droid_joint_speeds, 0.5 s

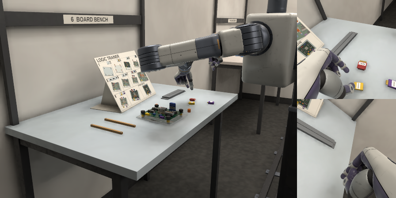R joints 75 80 -77 130 57 -68 56, 471 -310 164, 0 0 -100, 100 0 0, 0, tips 21 44 80, 17 47 124, 6 44 74, -10 40 66, -23 39 60. L joints 76 36 -93 117 49 -49 74, 464 -36 101, -17 -36 -92, -89 45 -2, 14, tips 15 -27 124, 15 -68 126, 7 -44 74, -10 -40 66, -22 -39 59. Torso joints 673. Base. Camera -324 1189 433, 64 -72 -27, -75 -66 0

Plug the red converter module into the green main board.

[0.00, 0.00, 0.00, 0.00, 0.00, 0.00, 0.00, 1.00, 0.000, 0.000, 0.000, 0.000, 0.000, 0.000, 0.000, 0.000, 0.000, 0.000, 0.000, 0.000, 0.000, 0.000, 0.000, -0.35, -0.17, 0.21, 0.06, -0.62, -0.39, 0.86, 0.85, 0.000, 0.000, 0.000, 0.000, 0.000, 0.000, 0.000, 0.000, 0.000, 0.000, 0.000, 0.000, 0.000, 0.000, 0.000, 0.000, 0.000, 0.000, 0.000]
